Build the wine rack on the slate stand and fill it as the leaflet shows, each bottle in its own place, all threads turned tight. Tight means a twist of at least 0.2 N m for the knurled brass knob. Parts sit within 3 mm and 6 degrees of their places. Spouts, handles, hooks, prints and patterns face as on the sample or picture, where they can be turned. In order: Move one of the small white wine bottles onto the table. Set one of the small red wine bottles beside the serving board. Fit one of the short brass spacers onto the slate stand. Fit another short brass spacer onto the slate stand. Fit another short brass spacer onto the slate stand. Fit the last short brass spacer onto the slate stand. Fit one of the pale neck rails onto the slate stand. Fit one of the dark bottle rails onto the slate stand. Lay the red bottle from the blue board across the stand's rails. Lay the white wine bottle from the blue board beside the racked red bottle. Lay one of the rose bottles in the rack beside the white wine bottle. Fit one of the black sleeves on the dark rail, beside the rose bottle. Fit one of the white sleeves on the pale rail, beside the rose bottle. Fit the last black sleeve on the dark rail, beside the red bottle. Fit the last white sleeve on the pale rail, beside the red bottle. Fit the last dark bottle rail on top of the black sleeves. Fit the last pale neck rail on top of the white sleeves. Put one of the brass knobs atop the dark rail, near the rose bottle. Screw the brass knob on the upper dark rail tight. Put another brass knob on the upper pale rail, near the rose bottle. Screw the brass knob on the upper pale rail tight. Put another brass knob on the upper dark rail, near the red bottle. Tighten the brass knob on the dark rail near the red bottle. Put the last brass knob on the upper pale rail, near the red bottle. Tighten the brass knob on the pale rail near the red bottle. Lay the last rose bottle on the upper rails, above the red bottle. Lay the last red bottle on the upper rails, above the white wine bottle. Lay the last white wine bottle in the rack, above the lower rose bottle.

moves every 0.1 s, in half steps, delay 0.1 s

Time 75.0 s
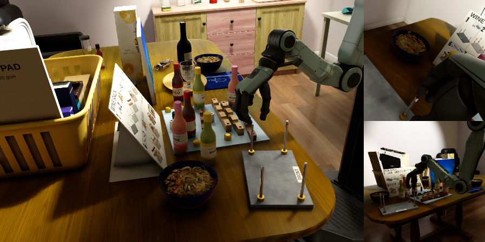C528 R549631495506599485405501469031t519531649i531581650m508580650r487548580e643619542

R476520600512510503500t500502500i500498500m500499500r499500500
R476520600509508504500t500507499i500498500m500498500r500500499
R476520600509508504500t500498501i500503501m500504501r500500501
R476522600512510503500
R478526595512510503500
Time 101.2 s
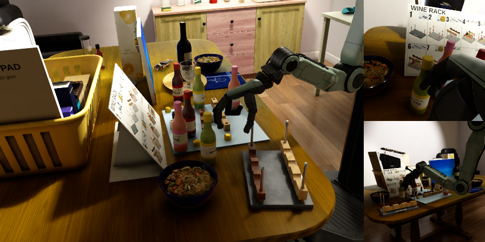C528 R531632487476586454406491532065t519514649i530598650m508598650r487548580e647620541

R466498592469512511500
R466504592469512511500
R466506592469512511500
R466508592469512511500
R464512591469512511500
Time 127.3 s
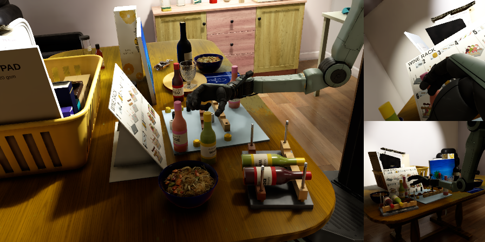C528 R510629508472521406407470521066t520514649i531599650m508599650r487549579e637618551

R457524536480518476500
R456526534480518476500
R457528525481516477500
R461528516484514480500
R468522500490510487500
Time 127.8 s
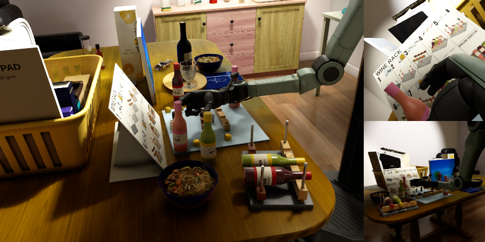C528 R497636517462510408408496538066t520514649i531599650m508599650r487549579e630615552

R478518486496506494500
R488510488
hold
hold
hold
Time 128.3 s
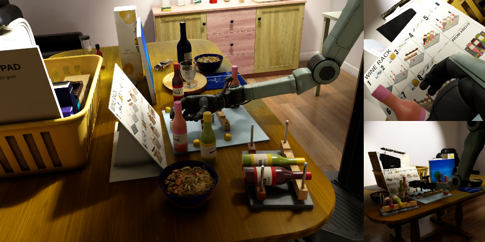C528 R494638515459509409409500541066t520514649i531599650m508599650r487549579e627614551

R495504487
R488508471
R483508463
R481510457
R485508463
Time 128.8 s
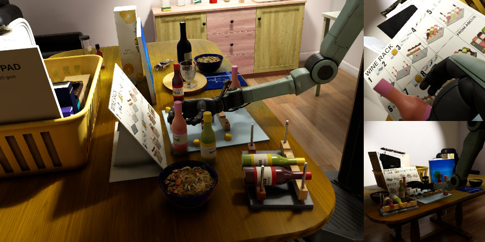C528 R491640507460509409409499541066t520514649i531599650m508599650r487549579e623612549

R487504473
R493502486
R498500495
hold
Rt500502500i500498500m500499500
Rt500506500i500495500m500495500
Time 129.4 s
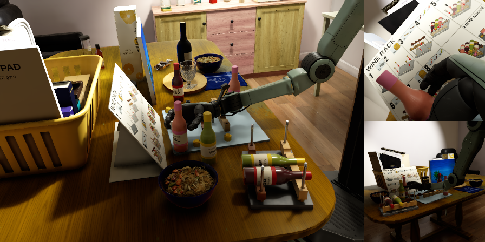C528 R489641503459509409409499541066t520514649i531598650m508599650r487549579e620611547

Rt500509500i500492500m500492500
R500500500498500499500t500511500i500490500m500490500
Rt500510500i500489500m500489500
Rt500505499i500498499m500498499r500500499
Rt502519496i499494498m500493497r500500497
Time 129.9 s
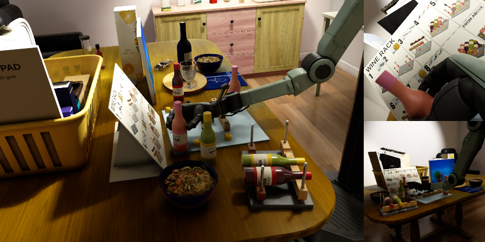C528 R489641503459508409409500541048t519522649i531588650m508589650r487549579e620611547

Rt503533491i498488497m499488495r500500496
Rt503534490i498485497m499485495
Rt503535490i499481497m499482495r500500497
Ri499481496r500500497
Rm500482495r500500497
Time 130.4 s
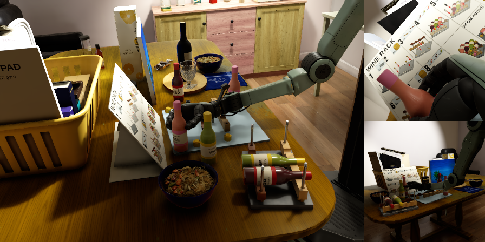C528 R489641503460508409409500541045t520524649i531588650m508589649r487549574e620611547

Rt503536489r500501497
R502496501
R506482500504500502500i498483496r500501497
R512464498506496507500
R528454496510492513500r500501498
